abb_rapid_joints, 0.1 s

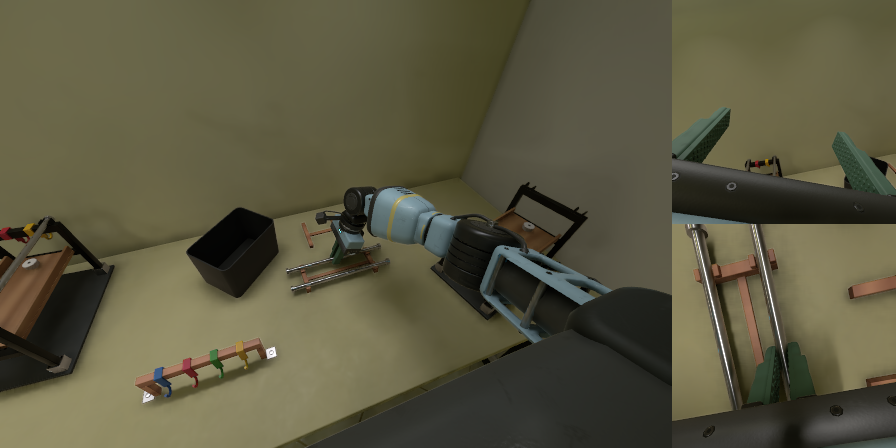R joints 81 19 -70 40 85 -70 104, 621 -194 25, 0 34 -94, 100 -1 0, 11. L joints 92 112 -34 137 -108 36 27, 405 402 618, 99 -12 -7, -14 -92 -37, 110. Torso joints 458. Base. Head -20 44. Camera 159 -28 638, 68 -25 -70, -34 -94 0
T_ROB_R: MoveAbsJ [81.3,19.5,-70.1,40.3,85.3,-69.8,103.6], vmax, fine, tool0;
T_ROB_R: g_MoveTo 10.6;
T_ROB_L: MoveAbsJ [91.9,111.5,-34.5,136.9,-108.1,36.3,26.8], vmax, fine, tool0;
T_ROB_L: g_MoveTo 110.0;
Set_torso [458.2];
Set_base [0.0,0.0,0.0];
Set_head [-20.0,44.1];

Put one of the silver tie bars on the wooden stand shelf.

T_ROB_R: MoveAbsJ [82.0,21.4,-69.8,44.3,85.0,-71.2,106.0], vmax, fine, tool0;
T_ROB_R: g_MoveTo 0.2;
Set_base [-0.1,0.1,0.0];
